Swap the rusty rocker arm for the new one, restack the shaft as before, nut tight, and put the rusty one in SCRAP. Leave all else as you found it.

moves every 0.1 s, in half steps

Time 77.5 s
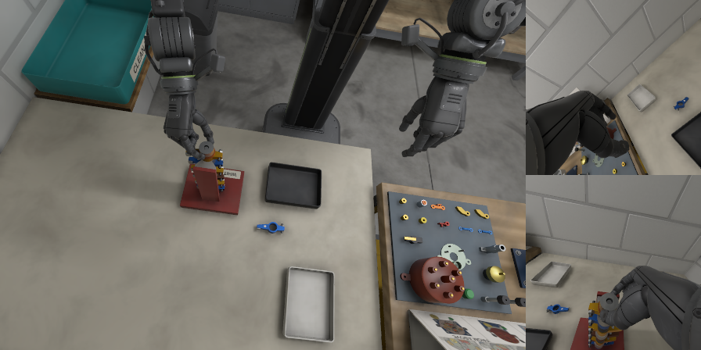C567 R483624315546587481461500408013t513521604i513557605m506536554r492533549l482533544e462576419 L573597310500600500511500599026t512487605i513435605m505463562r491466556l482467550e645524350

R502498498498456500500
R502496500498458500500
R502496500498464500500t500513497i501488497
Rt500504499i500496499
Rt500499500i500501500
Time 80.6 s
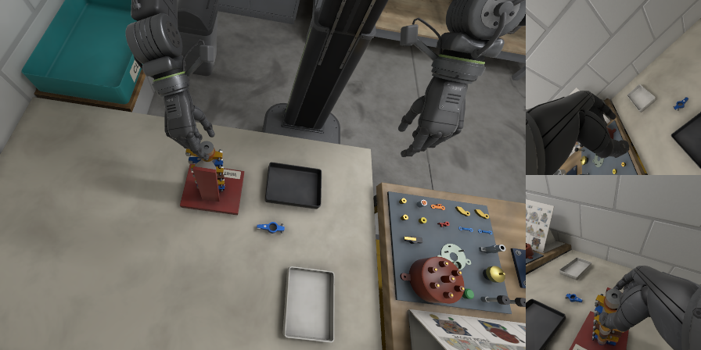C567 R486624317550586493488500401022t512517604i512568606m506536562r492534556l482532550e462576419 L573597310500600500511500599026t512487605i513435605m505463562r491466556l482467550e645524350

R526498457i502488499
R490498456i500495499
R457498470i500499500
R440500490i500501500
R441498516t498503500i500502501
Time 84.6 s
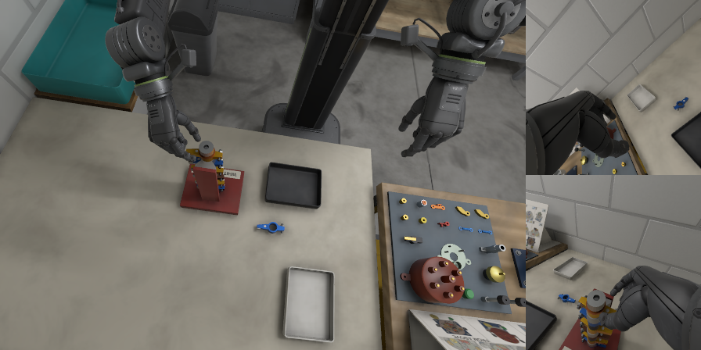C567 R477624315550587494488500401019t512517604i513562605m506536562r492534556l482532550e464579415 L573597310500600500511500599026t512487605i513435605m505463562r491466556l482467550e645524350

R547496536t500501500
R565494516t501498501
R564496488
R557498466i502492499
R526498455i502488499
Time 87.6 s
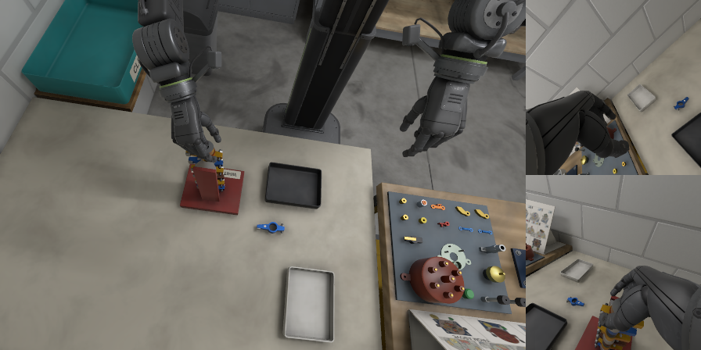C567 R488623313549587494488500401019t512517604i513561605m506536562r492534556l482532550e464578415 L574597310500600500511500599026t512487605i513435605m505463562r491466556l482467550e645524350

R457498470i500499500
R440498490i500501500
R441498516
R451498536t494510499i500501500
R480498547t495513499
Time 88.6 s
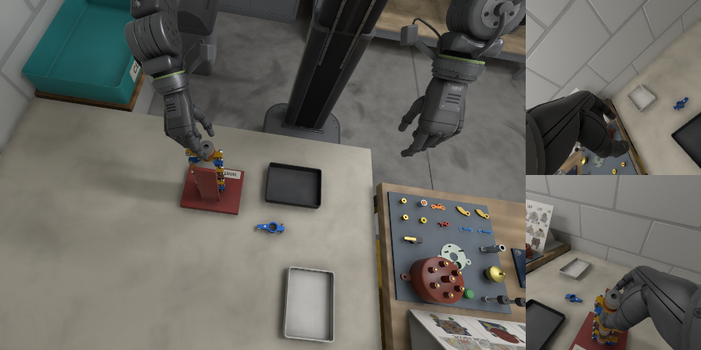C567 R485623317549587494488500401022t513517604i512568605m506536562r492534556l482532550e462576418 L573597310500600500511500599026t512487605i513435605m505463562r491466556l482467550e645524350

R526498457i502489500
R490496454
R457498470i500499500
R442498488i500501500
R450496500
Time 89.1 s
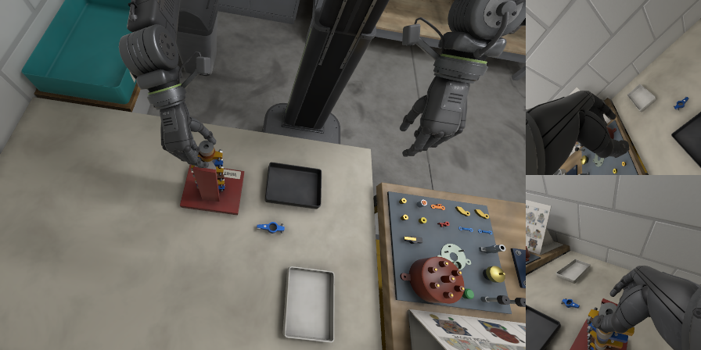C567 R484623311550586494489500401027t518509605i513560605m506536562r492534556l482532550e466580411 L574597310500600500511500599026t512487605i513435605m505463562r491466556l482467550e645524350

Rt493510499
Rt493515499
Rt496516499
Rt498514499
Rt501512499
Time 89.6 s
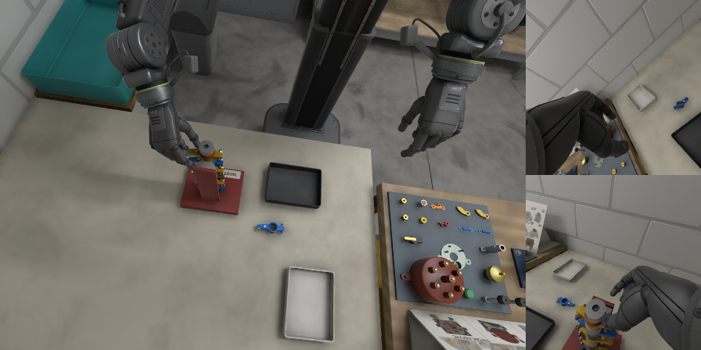C567 R479623311550587494488500401019t508517604i513561605m506536562r492534556l482532550e466580411 L573597310500600500511500599026t512487605i513435605m505463562r491466556l482467550e645524350

R500498512t503508499
R489498530t505507499
R492498544t506505499
R508498550t505500500
R534498543t502494501
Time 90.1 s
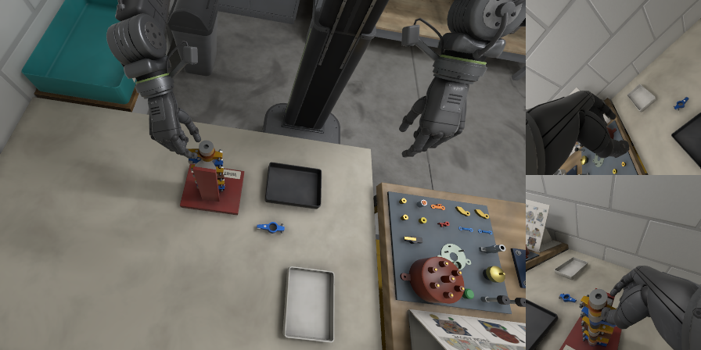C567 R478623316549587494488500401011t513525603i513561605m506536562r492534556l482532550e464578416 L573597310500600500511500599026t512487605i513435605m505463562r491466556l482467550e645524350

R557498526t500493501
R564496500t499494501
R563498476
R543498462i502489500
R508496454i502491500
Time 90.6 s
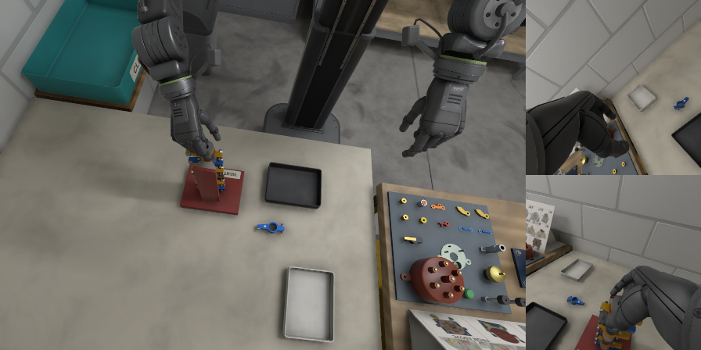C567 R488623315549587494488500401019t513517604i513561605m506536562r492534556l482532550e464579416 L574597310500600500511500599026t512487605i513435605m505463562r491466556l482467550e645524350

R473498461i500498500
R447500478i500501500e511504470
R440500504
R443496528t495506499
R462496543t493512499
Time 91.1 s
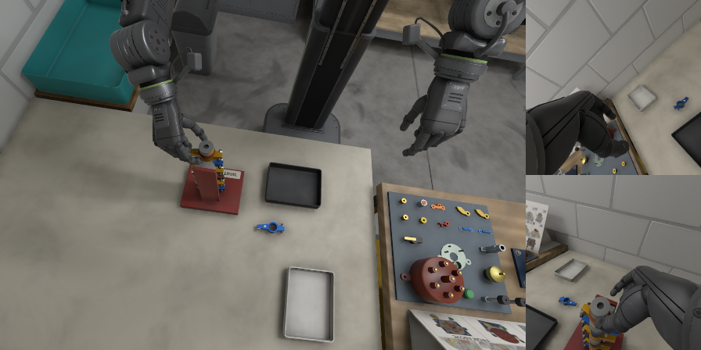C567 R479623313550587494488500401023t514513605i513561605m506536562r492534556l482532550e465579412 L573597310500600500511500599026t512487605i513435605m505463562r491466556l482467550e645524350

R496498550t495512499
R530498543t499503500
R559496526t501499500
R566496502
R565498476
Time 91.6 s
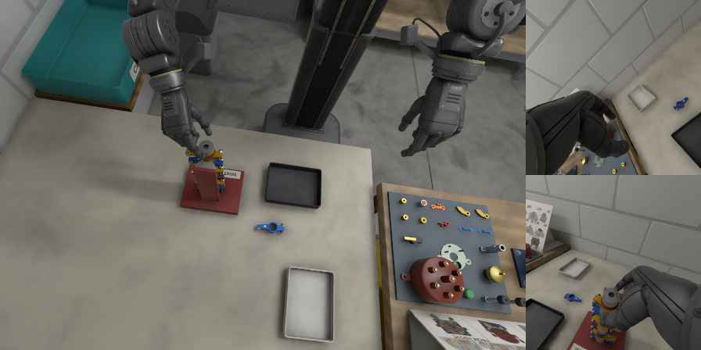C567 R484623318549587494488500401023t512518604i511570605m506536562r492534556l482532550e462576419 L573597310500600500511500599026t512487605i513435605m505463562r491466556l482467550e645524350

R541498462i502489500
R508498454i501491499
R471498461i500498500
R447498478i500501500
R440498504
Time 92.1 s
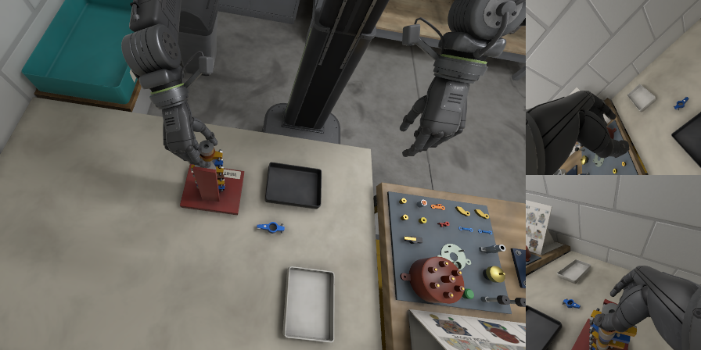C567 R485623311550586494489500401024t518511605i513561605m506536562r492534556l482532550e466580411 L574597310500600500511500599026t512487605i513435605m505463562r491466556l482467550e645524350

R443496528
R462496543t493512499
R496498550t495511499
R532498543t499503500
R559496526t501499500
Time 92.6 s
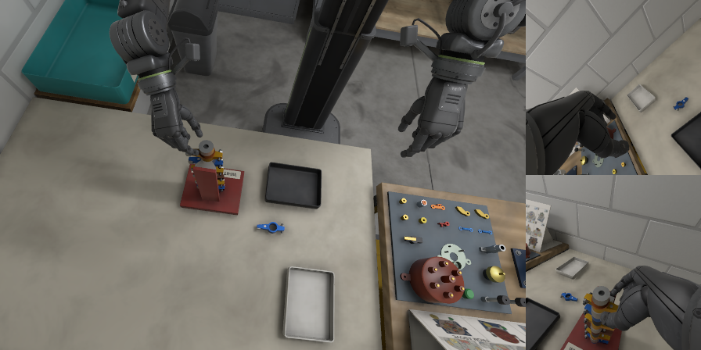C567 R480623318549587494488500401018t511519604i512563605m506536562r492534556l482532550e463577418 L573597310500600500511500599026t512487605i513435605m505463562r491466556l482467550e645524350

R568496501
R563498476
R541498462i502489500
R506496454i501492499
R471498461i500498500
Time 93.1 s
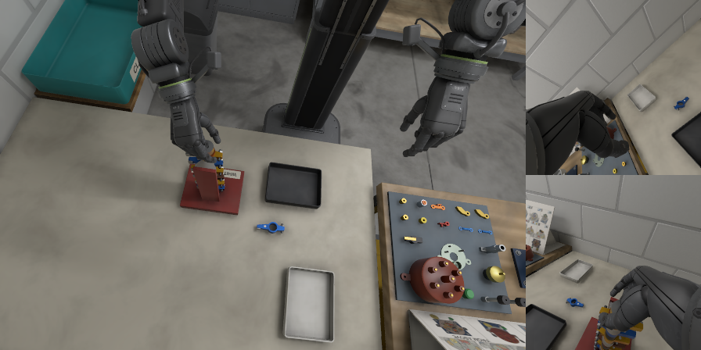C567 R488622313549587494488500401019t512517604i513561605m506536562r492534556l482532550e465580414 L574597310500600500511500599026t512487605i513435605m505463562r491466556l482467550e645524350

R447500478i500501500e511504470
R440498504
R443496528t495507500
R462496543t492512499
R496498550t495512499
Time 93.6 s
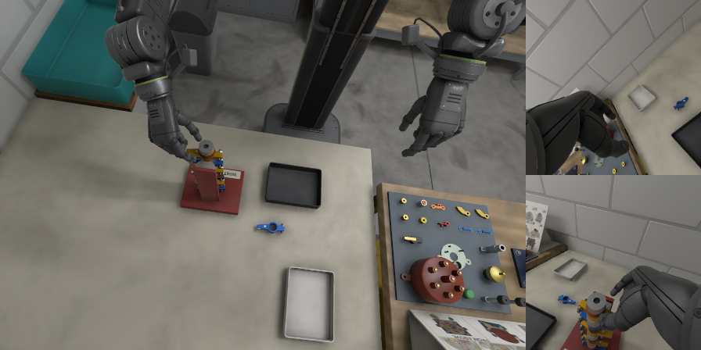C567 R477623315550587494488500401019t512517604i513562605m506536562r492534556l482532550e464579414 L573597310500600500511500599026t512487605i513435605m505463562r491466556l482467550e645524350

R532498543t499503500
R559496528t501499500
R568496503
R563498476
R542500460t501499500i503489500
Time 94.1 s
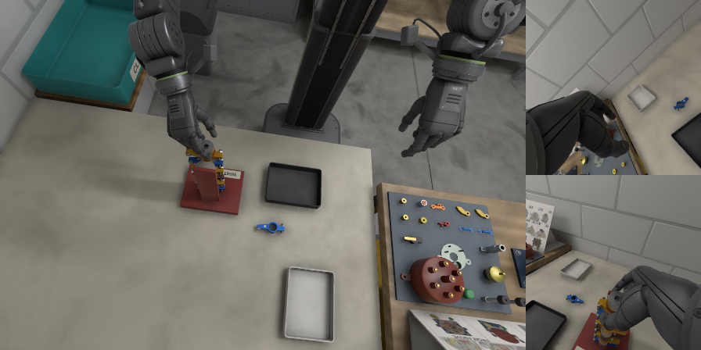C567 R487623316550587494488500401020t512517604i512565605m506536562r492534556l482532550e463577418 L573597310500600500511500599026t512487605i513435605m505463562r491466556l482467550e645524350

R506498452i502491499
R473498461i500498500
R447498480
R440498504
R443496528t495506499i500501500
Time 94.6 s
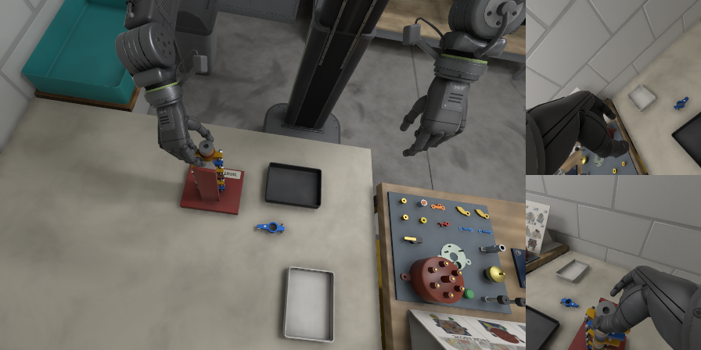C567 R481622312550587494488500401029t517507605i513561605m506536562r492534556l482532550e466581411 L574597310500600500511500599026t512487605i513435605m505463562r491466556l482467550e645524350

R467496533t492512499
R507500524t495512499
R534498511t499503500
R538496503t501499500
R526496501
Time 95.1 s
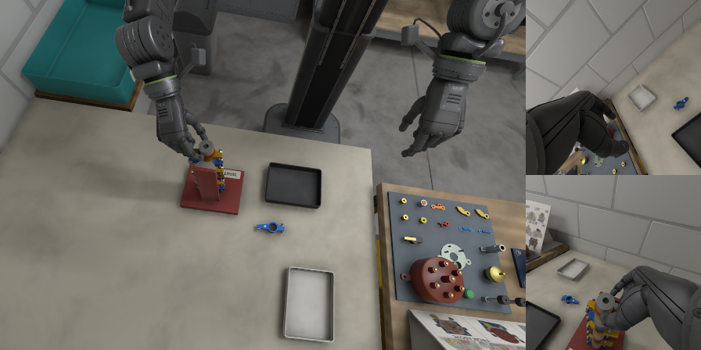C567 R481623315550587494488500401018t511519604i513562605m506536562r492534556l482532550e464579415 L573597310500600500511500599026t512487605i513435605m505463562r491466556l482467550e645524350

hold
R506498502
hold
hold
hold
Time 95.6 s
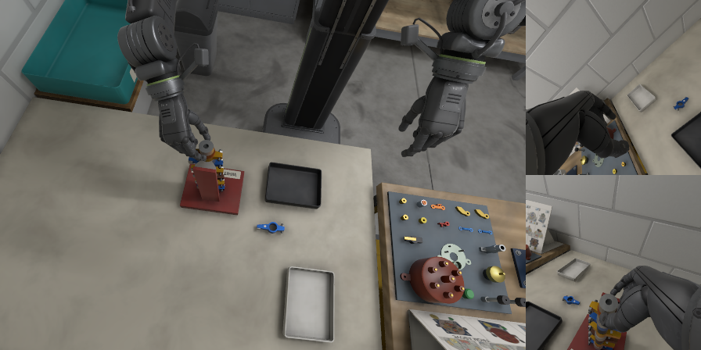C567 R483623315550587494488500401019t512517604i513562605m506536562r492534556l482532550e464579415 L573597310500600500511500599026t512487605i513435605m505463562r491466556l482467550e645524350

hold
R504496502
R504494502t501502500i500498500
Rt501508500i500492500
Rt501501500i500498500
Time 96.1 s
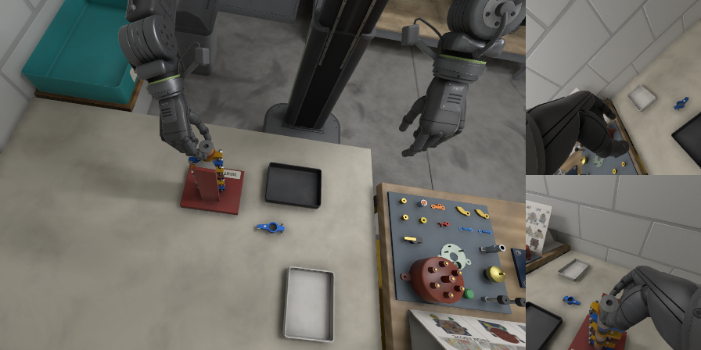C567 R483622315550587494488500401015t513519604i513558605m506536562r492534556l482532550e464579415 L573597310500600500511500599026t512487605i513435605m505463562r491466556l482467550e645524350

Rt501506499i501495499m500500499r500500499l500501499
Rt501511497i501490497m500500497r500500497l500500498
Rt501514497i501487497
R504496502m500500497l501500498
R504490502t501515497i502487497m500500497r500500498l501500498
R502484502i502487496r500500498
R502480502m500500497r500500498l500500498
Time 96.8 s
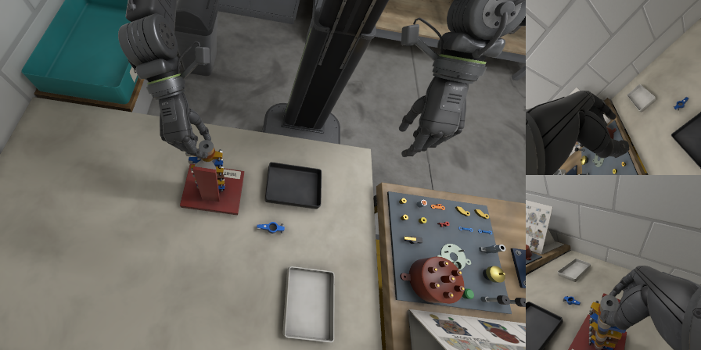C567 R483622315550587494488500401013t512521604i513557605m506536557r492534552l483533547e464579415 L573597310500600500511500599026t512487605i513435605m505463562r491466556l482467550e645524350

R502476502
R502478504t503515496m500500497r499500498l500500498
Rt502514496i501490497r499500498
R502494502t502511497i501495499m500501498r500500498l500501498
Ri500497500r500501498
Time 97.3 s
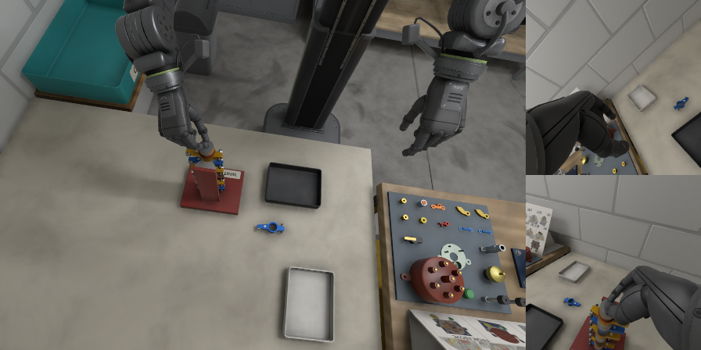C567 R483619315550587494488500401000t514534601i514545601m506536553r492534549l482533544e464578416 L573597310500600500511500599026t512487605i513435605m505463562r491466556l482467550e645524350

Rt499491503i498509504m499500509r500500506l500500506
Rt499494503i498507503l500499506
Rt499494502i499507502
Rt500493501i500506500m500500502
Rt500489500i500510500m500500501r500500501
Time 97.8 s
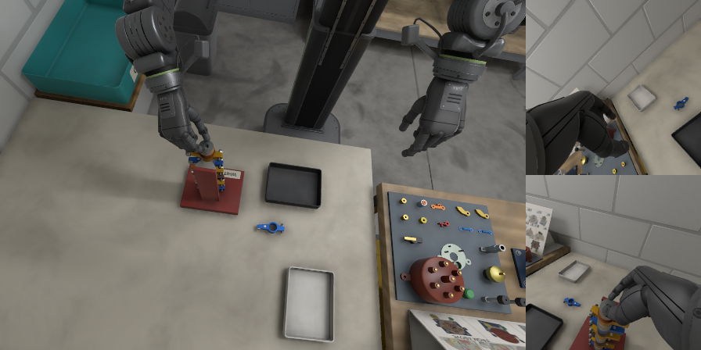C567 R483619315550587494488500401004t513528604i513552605m505536562r492534555l482532550e464578416 L573597310500600500511500599026t512487605i513435605m505463562r491466556l482467550e645524350

Rt500488500i500511500
hold
hold
hold
hold
hold
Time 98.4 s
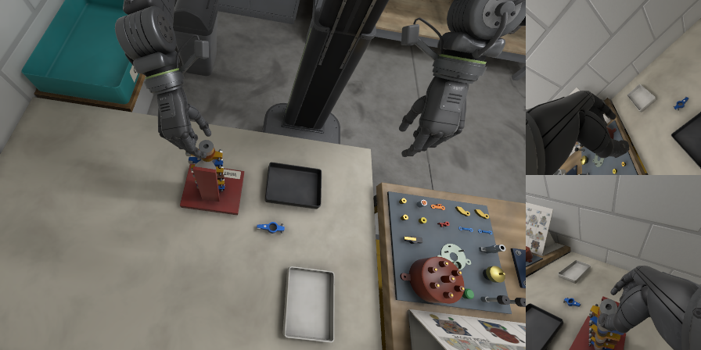C567 R483619315550587494488500401022t512515604i513564605m505536563r492534555l482532550e464578416 L573597310500600500511500599026t512487605i513435605m505463562r491466556l482467550e645524350

hold
R502506502t500502500
R502514502t500507500i500495500m500500499r500500499l500500499
R504520502t500500501i499500500m500501500r500501500l500501500
R500520502t500505500i500495500m500500499r500500499
R480512505t500498500i500500501m500500501r500500501l500500501
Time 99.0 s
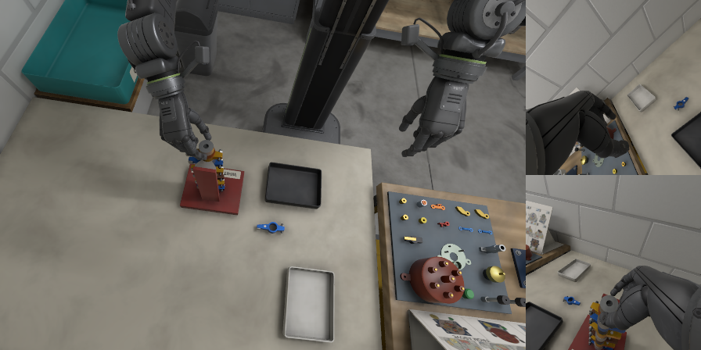C567 R483622315550587494488500401019t512518605i513562605m505536562r492534555l482533550e464579415 L573597310500600500511500599026t512487605i513435605m505463562r491466556l482467550e645524350

R462506511
R473500523500500500500i500501500
R503498532e487480524
R539498527
R562498512
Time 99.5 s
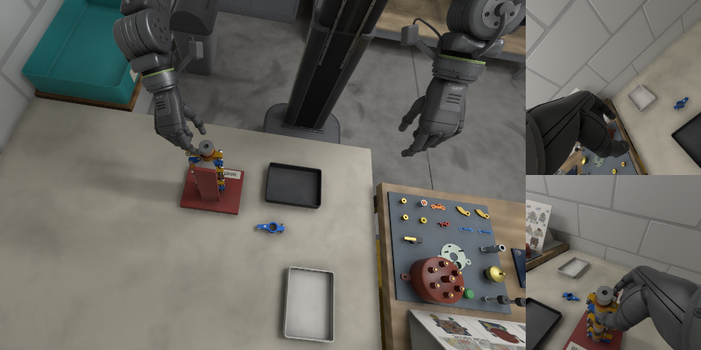C567 R481622319549587494488500401022t512517604i511567605m505536563r492534556l482533550e462577419 L573597310500600500511500599026t512487605i513435605m505463562r491466556l482467550e645524350

R567498486
R557498468i502491500
R526498457i502488500
R490496456i500495500
R457498468i500499500
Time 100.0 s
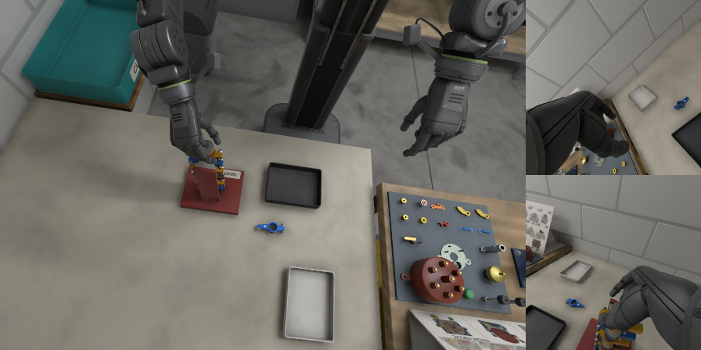C567 R487622312550587494489500401019t513517604i513560605m505536563r492534556l482533550e465579413 L574597310500600500511500599026t512487605i513435605m505463562r491466556l482467550e645524350

R440500490i500501500
R441498516
R451498536t495508500
R480498547t494512499
R514500551
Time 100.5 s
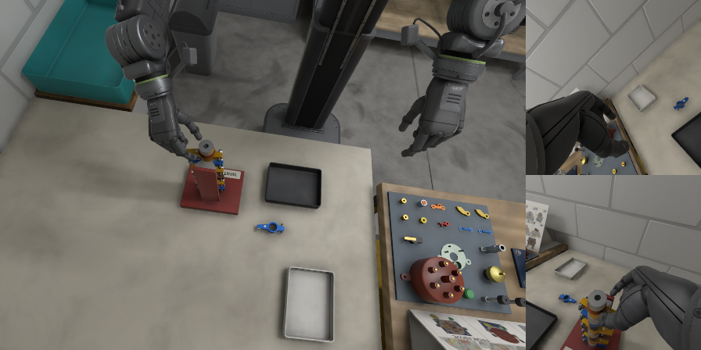C567 R478623316550586494488500401018t512518604i513561605m505536563r492534556l482533550e464579415 L573597310500600500511500599026t512487605i513435605m505463562r491466556l482467550e645524350

R547496536t499501500
R565494516
R566496488t501498500
R557498468i502491500
R522498457i501489499
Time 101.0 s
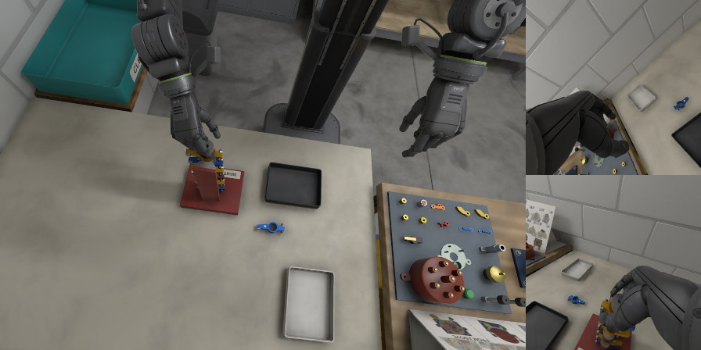C567 R488622316550587494488500401020t512517604i513562606m505536563r492534556l482533550e463578417 L574597310500600500511500599026t512487605i513435605m505463562r491466556l482467550e645524350

R488498454i500496499
R457498468i500499500
R440498490i500501500
R441498518
R451498536t495509500i500501500
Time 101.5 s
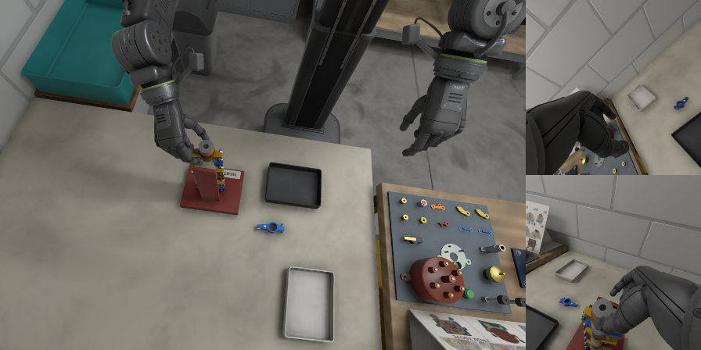C567 R480622312550586494488500401025t513511605i513561605m505536563r492534556l482533550e466581412 L573597310500600500511500599026t512487605i513435605m505463562r491466556l482467550e645524350

R482500547t496512499
R516498549t499505500
R549496536t500501500
R565496516t501499500
R564498488i500498500
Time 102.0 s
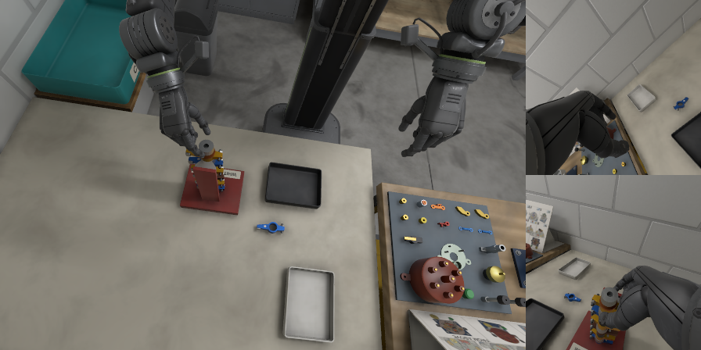C567 R484622318550587494488500401023t512518604i512571605m505536563r492534556l482533550e463577419 L573597310500600500511500599026t512487605i513435605m505463562r491466556l482467550e645524350

R553500472i501490500e515518463
R513498474t500499500i501489499e513512466
R479496485i500497500
R466498499
R474498503i500501500
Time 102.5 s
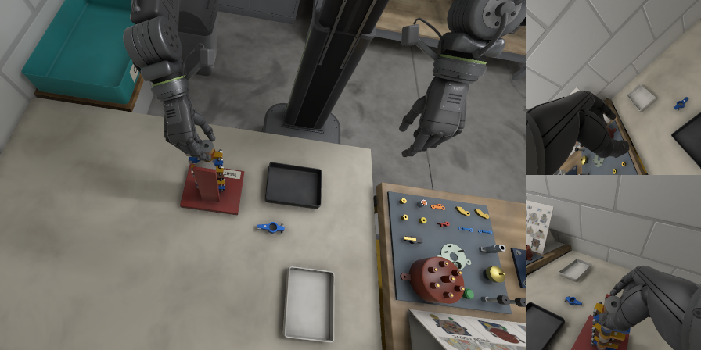C567 R484622315550586494488500401019t512517604i513561605m505536563r492534556l482533550e464579415 L573597310500600500511500599026t512487605i513435605m505463562r491466556l482467550e645524350

Ri500501500
R498498502
hold
R502498502
hold
hold
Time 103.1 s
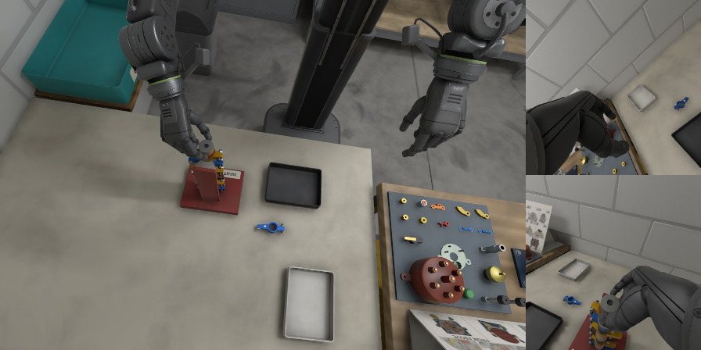C567 R483623315550587494488500401019t512517604i513562605m505536563r492534556l482533550e464579415 L573597310500600500511500599026t512487605i513435605m505463562r491466556l482467550e645524350

R502496502
R502494502t500503500i500497500
Rt500508500i500492500
Rt500502500i500498500m500500499
Rt501507499i501494499m500500498r500500499l501500499
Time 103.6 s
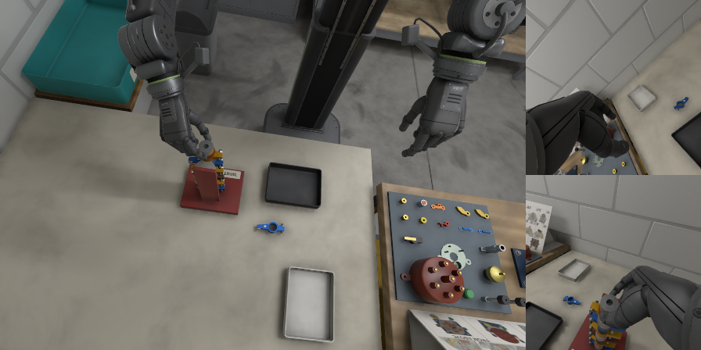C567 R483622315550587494488500401015t512520605i513559606m505536563r492534556l482533550e464579415 L573597310500600500511500599026t512487605i513435605m505463562r491466556l482467550e645524350

Rt501512497i501489497m500500497r500500497l501500498
Rt502515496i502486496
R502496502t501514496m500500497l501500498
R502492502t501515496i502485496m500500497r500500498l501500498
R502486502r500500498
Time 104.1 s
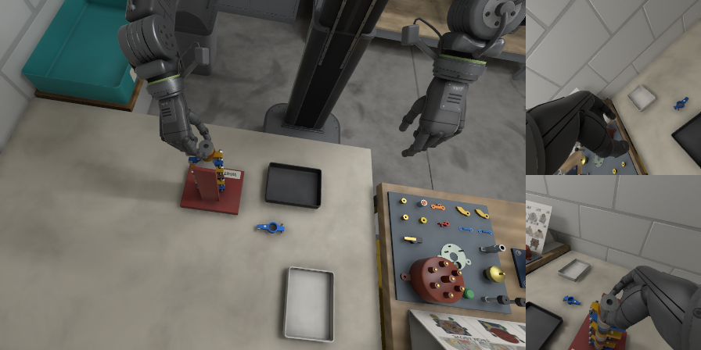C567 R483622315550587494488500401013t513521604i514558605m505536559r492534553l483533548e464579415 L573597310500600500511500599026t512487605i513435605m505463562r491466556l482467550e645524350

R502480502m500500497r500500498l500500498
R502478502
R502482502m500500497r500500498l500500498
hold
hold
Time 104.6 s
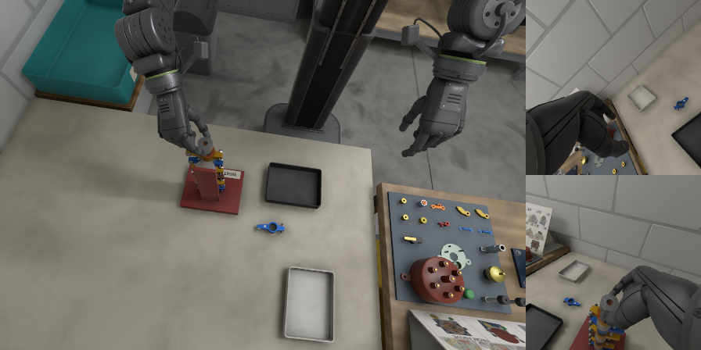C567 R483619315550587494488500401013t512521604i513557605m505536555r492534550l482533545e464577415 L573597310500600500511500599026t512487605i513435605m505463562r491466556l482467550e645524350

Rm500501499r500501498l500501499
hold
hold
R487496516500506500500
R469498531500512502500t502515496m500501499r499501499l500501499
R442504552500520502500
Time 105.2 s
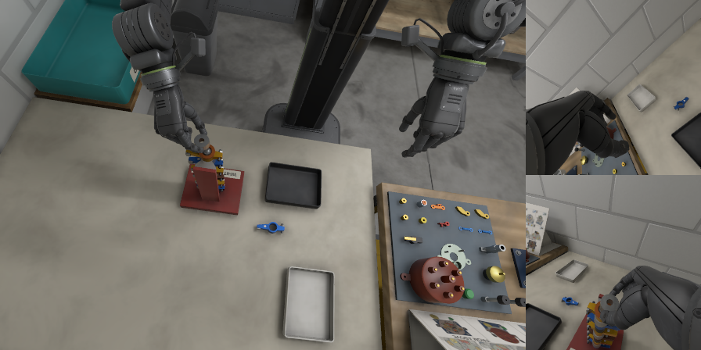C567 R480619317549587493485500401014t513521604i513557605m505538553r492535548l482534544e463576417 L573597310500600500511500599026t512487605i513435605m505463562r491466556l482467550e645524350

R419512569500528502500
R407528579502534500500
R405546583502536500500
R409566577502538500500
R415580573500538502500
